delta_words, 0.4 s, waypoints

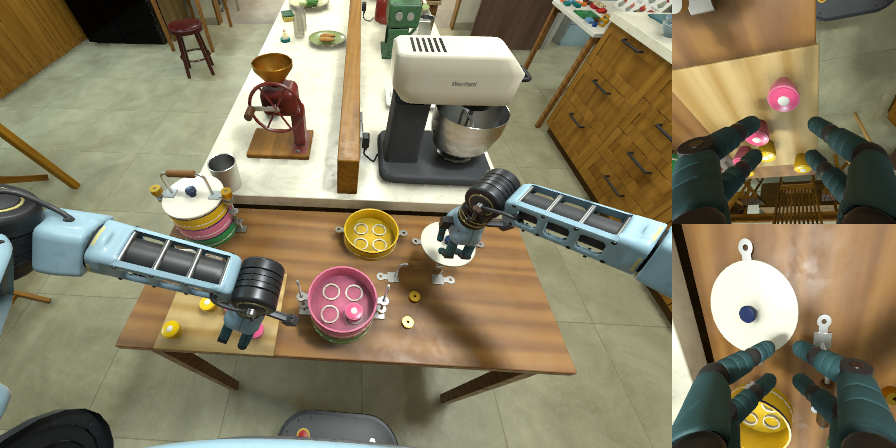R 274 584 382, 1 99 17, -7 17 -98, 15, tips 19 -16 131, 19 16 131, -19 16 131, -19 -16 131. L -195 596 202, -37 93 8, -23 0 -97, 44, tips 19 30 131, 19 -30 131, -19 -30 131, -19 30 131. Base. Head 4 53. Camera 684, 0 80 60, 100 0 0

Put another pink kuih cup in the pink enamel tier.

R right 0t500500500i500501500m500500500r500500500 L right 1 down 40 away 1 tipaway 0 close 1t500500500i500500500m500501500r500500500 E500500
